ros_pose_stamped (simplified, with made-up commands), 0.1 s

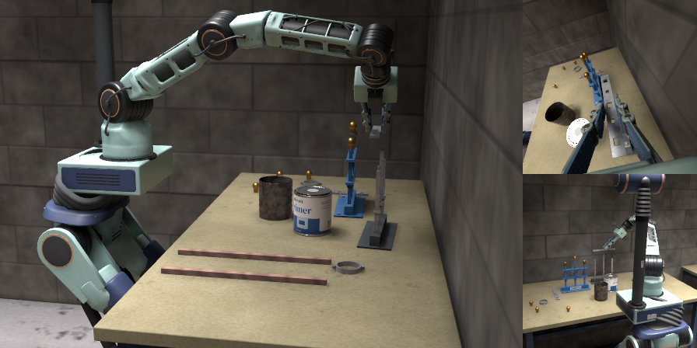R 672 1 289, 3 71 -70, 100 -3 0, 22. Base. Camera 675 -1596 533, -17 96 -23, 98 18 0
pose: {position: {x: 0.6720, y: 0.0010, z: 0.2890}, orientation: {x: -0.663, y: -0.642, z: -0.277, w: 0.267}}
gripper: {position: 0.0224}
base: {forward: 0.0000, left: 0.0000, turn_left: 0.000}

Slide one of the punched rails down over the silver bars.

pose: {position: {x: 0.6852, y: -0.0047, z: 0.2750}, orientation: {x: -0.675, y: -0.621, z: -0.294, w: 0.267}}
gripper: {position: 0.0001}
